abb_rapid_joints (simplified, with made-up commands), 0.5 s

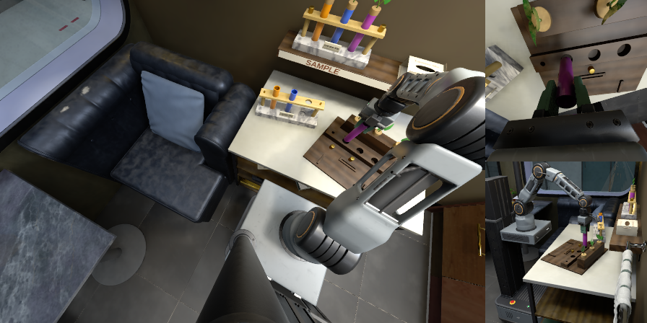R joints 7 31 95 0 54 8, 541 -58 155, 0 0 -100, -25 -97 0, 28. Torso joints 499. Base. Camera -11 193 701, 33 17 -93, 47 -88 0
MoveAbsJ [6.9,31.0,95.4,0.0,53.5,7.6], v10, fine, tool0;
g_MoveTo 28.1;
Set_torso [499.4];
Set_base [0.0,0.0,0.0];

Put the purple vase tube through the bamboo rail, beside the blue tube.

MoveAbsJ [-2.2,28.7,86.9,-0.2,64.4,5.8], v300, fine, tool0;
g_MoveTo 25.1;
